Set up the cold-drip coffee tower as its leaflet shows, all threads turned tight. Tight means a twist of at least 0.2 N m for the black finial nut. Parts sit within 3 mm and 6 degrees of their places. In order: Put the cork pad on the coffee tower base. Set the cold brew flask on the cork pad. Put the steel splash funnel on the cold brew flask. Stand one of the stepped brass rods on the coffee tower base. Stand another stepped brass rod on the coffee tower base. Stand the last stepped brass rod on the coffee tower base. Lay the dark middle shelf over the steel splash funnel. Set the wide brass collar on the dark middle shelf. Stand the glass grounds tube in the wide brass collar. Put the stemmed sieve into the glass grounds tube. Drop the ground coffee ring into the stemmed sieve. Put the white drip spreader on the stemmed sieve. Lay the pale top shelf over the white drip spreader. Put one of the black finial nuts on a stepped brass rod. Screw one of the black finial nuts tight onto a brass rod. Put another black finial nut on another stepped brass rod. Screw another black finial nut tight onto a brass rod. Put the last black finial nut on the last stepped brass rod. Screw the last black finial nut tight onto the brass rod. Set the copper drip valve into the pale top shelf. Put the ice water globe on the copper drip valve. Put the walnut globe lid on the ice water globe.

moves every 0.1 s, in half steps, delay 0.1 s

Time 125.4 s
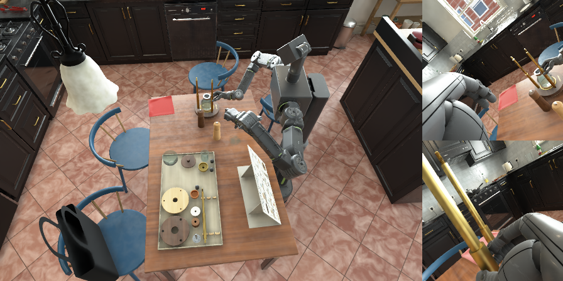C554 R504835586420529448443490582012t513526604i518550605m504551605r489550602l477547592e590786638 L528742457488597523546526415067t513501605i520421605m506421605r491466555l482467550e594746391

hold
R503502500
hold
hold
hold
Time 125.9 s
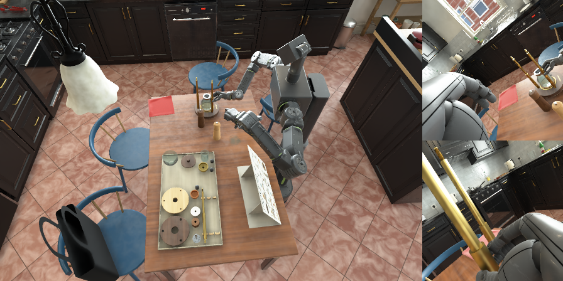C554 R504836586420529447442490581012t513526604i518550605m504551605r489550602l477547592e590786638 L528742457488597523546526415067t513501605i520421605m506421605r491466555l482467550e594746391

R503510500
R501518499
R501524499
R501520501
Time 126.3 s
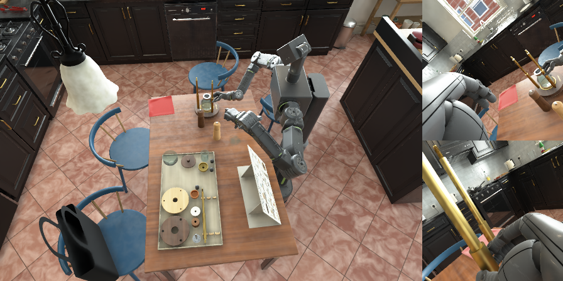C554 R504838586420529447442490581012t513526604i518550605m504551605r489550602l477547592e590787637 L528742457488597523546526415067t513501605i520421605m506421605r491466555l482467550e594746391

hold
hold
hold
R503500500t501513496i499494498m500493497
Rt500504499i500498499m500497499r500499500
